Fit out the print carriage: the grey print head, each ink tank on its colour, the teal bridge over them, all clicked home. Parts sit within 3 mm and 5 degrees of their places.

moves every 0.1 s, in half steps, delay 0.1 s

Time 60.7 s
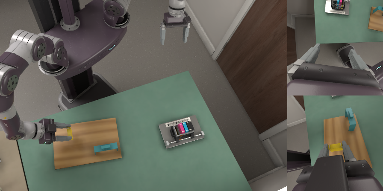C565 R450785333574565517522500402045e411683344 L559741428507590457402499481094e502647468

R598488508499498498500
R598492508
R599492510499498498500
R599490510
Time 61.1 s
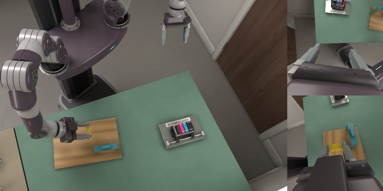C565 R472782335574564518524500403045e426679345 L560741428507590457402499481094e502647468

R598492508
R600492507500500500500
R600492507500498500500
R598492508
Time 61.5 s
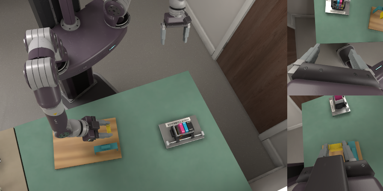C565 R494781336574565519525500403045e442678347 L560741428507590457402499481094e502647468

R597492506
R597492506499500498500
R600490507499498498500
R600490507
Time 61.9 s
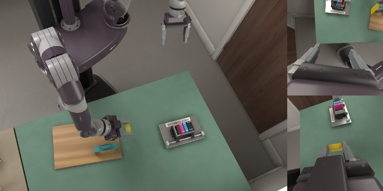C565 R516780338573565520526500404045e456679351 L560741428507590457402499481094e502647468

R600492507
R600492507499500498500
R600492507499498498500
R599490505
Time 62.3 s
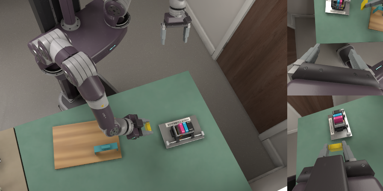C565 R538778339573565521528500404045e468682355 L560741428507590457402499481094e502647468

R599490505
R599492505499500498500
R597494506499498498500
R588496506
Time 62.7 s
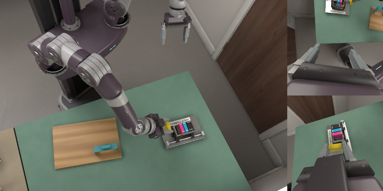C565 R560777341573565523529500404045e479688358 L560741428507590457402499481094e501647468

R557508505
R525518502
R506514499
hold
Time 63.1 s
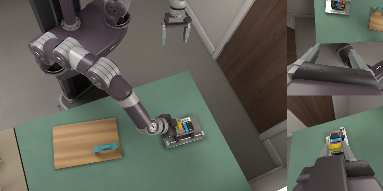C565 R571780342573565523530500405045e486695359 L560741428507590457402499481094e501647468

hold
R497498499
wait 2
R497498499
R496498500
R496498500
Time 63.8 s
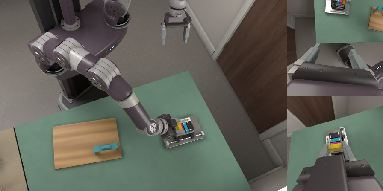C565 R571780341573564522530500404045e486696359 L560741428507590457402499481094e501647468

hold
hold
R501502502
R503508503501498497500
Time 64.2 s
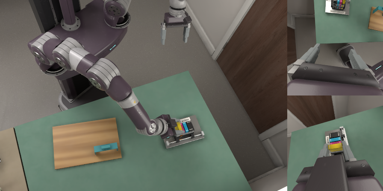C565 R571780341573564522529500404045e486696359 L560741428507590457402499481094e501647468

R501512502
R498514501
R498514501
R498518501
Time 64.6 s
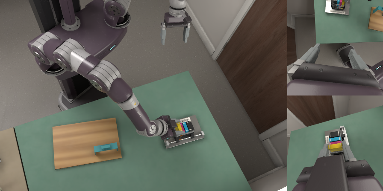C565 R571783342573564524530500405045e487699358 L560741428507590457402499481094e501647468

R498520501
R497526499
R498526501
R498520501
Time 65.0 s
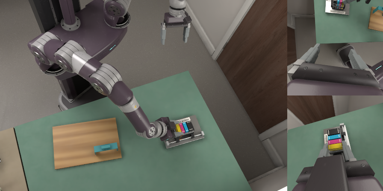C565 R571788342573564524531500405045e488703357 L560741428507590457402499481094e502647468

R498516501
R498522501
hold
hold
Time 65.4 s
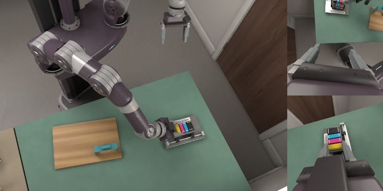C565 R571789342575562524530500405045e488705357 L559741429507590457402499481094e502647468

R500510500
R500500500
hold
hold
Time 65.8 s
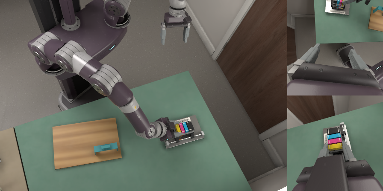C565 R571789342574563524530500405045e488704357 L560741428507590457402498481094e502647468

hold
R498500501500500500523
hold
hold
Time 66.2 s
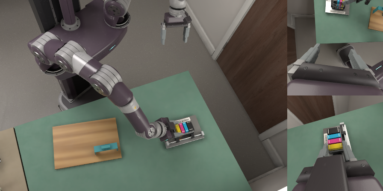C565 R571789342574563524530500405063e488704357 L560741428507590457402499481094e502647468

hold
hold
hold
hold
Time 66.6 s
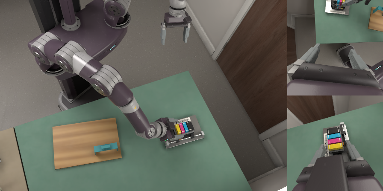C565 R571789342574563524530500405068e488704357 L560741428507590457402499481094e501647468

hold
R497484499
R490470498500500500497
R465462492500502500500
R436462485500502500494
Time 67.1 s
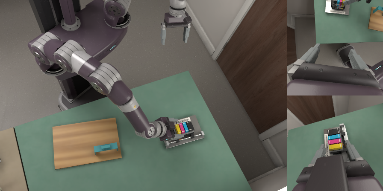C565 R570786341574563523530500405065e487701357 L560741428507590457402499481094e501647468

R416474479501502497500
R406488477501502497496
R405494475501502497500
R405496475501502497496
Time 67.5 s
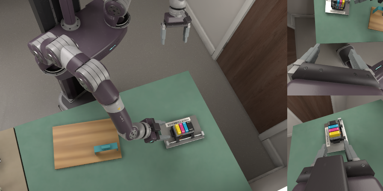C565 R552781336576562521528500404057e478691355 L560741428507590457402499481094e502647468

R403496476502502499500
R404496478502502499496
R404496478501502497500
R403496476501504497496
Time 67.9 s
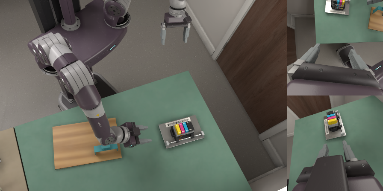C565 R531780331577560520525500403049e466686350 L560741428507590457402498481094e502647468

R405494475
R406494477501502497496
R405496475501502497500
R405496475502502499496
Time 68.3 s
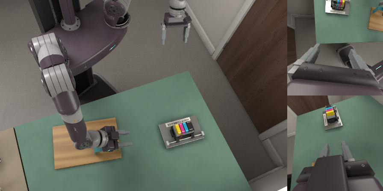C565 R510779325579558518522500403041e453684345 L560741428507590457402499481094e502647468

R408494476500502500500
R416496479499502498500
R444510488
R472520497
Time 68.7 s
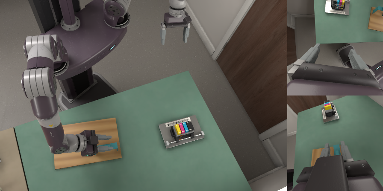C565 R492778320580557517521499402037e440683341 L560741428507590457402499481094e502647468

R491514500500502500500
hold
hold
hold
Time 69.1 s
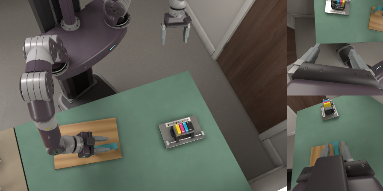C565 R490781319581557516520499402037e438685340 L560741428507590457402499481094e502647468

hold
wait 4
R500506504
R500516504
R501528502500498500500
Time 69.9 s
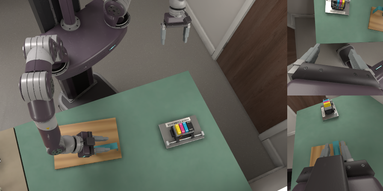C565 R490781319581557516520499402037e438686339 L560741428507590457402499481094e502647468

R501536502
R499532503
R497520503
R499508503
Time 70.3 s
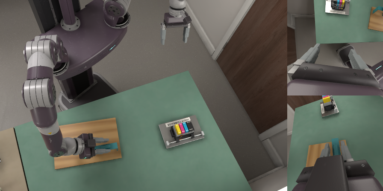C565 R490788319580557517521500402037e439692336 L560741428507590457402499481094e502647468

R499502503
hold
R499498503500500500463
hold
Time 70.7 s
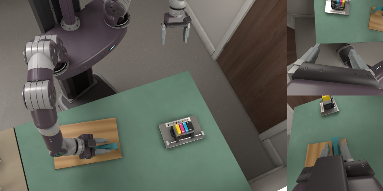C565 R490790320580557517521500402037e439693336 L560741428507590457402499481094e502647468

hold
hold
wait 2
R500482500
R503466503
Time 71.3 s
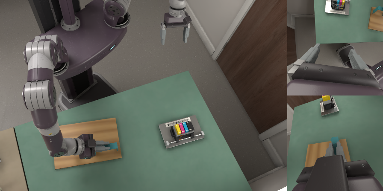C565 R490790320580557517521500402013e439693336 L560741428507590457402499481094e502647468

R522448510
R547438516
R570450523500498500500
R585466527500496500500
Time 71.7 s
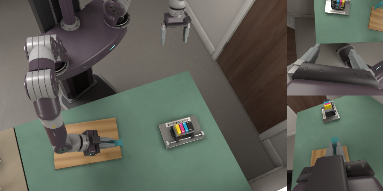C565 R497779321580557517521499402013e442684341 L560741428507590457402499481094e502647468

R591478526502496499500
R593482526
R594482527499498498500
R594480527499496498500
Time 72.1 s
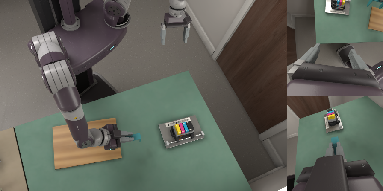C565 R518774327579557519523501403013e454681347 L560741428507590457402499481094e502647468

R592482528
R591482526499498498500
R593482526499498498500
R594482527500498500500
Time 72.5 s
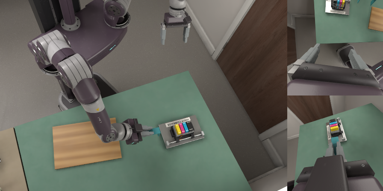C565 R539770333579557521526500403013e465681353 L560741428507590457402499481094e501647468

R594484527500498500500
R593482526499498498500
R593482526499498498500
R593484526499498498500
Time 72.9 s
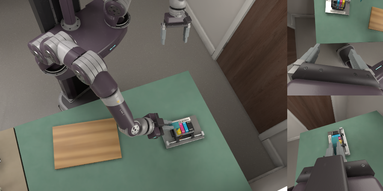C565 R560767339579557523528500404013e476684358 L560741428507590457402499481094e501647468

R590490523499498498500
R581502523499498498500
R553526515
R525546506
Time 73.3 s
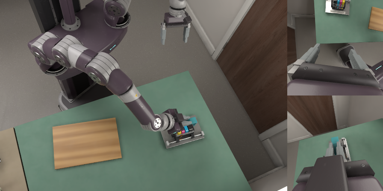C565 R579767345578557525530500405013e486691361 L560741428507590457402499481094e501647468

R506546499
R499536498500500500500
R497520499
hold
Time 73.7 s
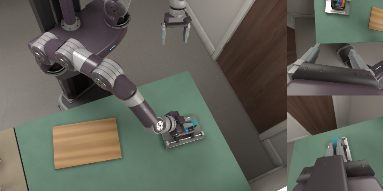C565 R581776345578557525530500405013e489699361 L560741428507590457402499481094e501647468

hold
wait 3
R496498500
hold
hold
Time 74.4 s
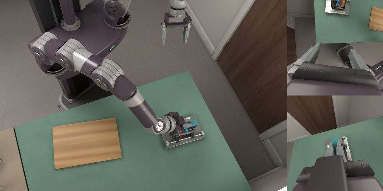C565 R581776345578557525530500405013e490700361 L560741428507590457402499481094e501647468

hold
R497504499
R496510500
R496514502501500497500
R498516501
